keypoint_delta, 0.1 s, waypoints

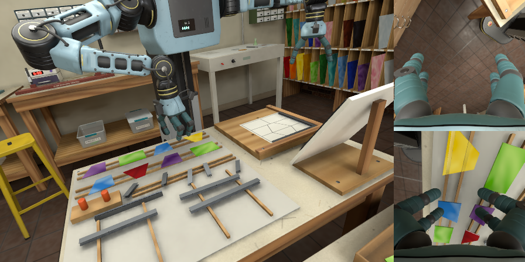R -103 313 634, 4 100 -1, 61 -3 -79, 53, tips 19 -35 117, 19 35 118, -19 35 118, -19 -35 118. L 429 170 886, 0 100 0, -93 0 36, 112, tips 19 66 131, 19 -66 131, -19 -66 131, -19 66 131. Base. Camera 1211, -6 43 90, 99 13 0

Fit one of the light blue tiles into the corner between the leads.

R452510489499498512485502492t500499500i500500500m500500500r500500500 L501501500 B500500500
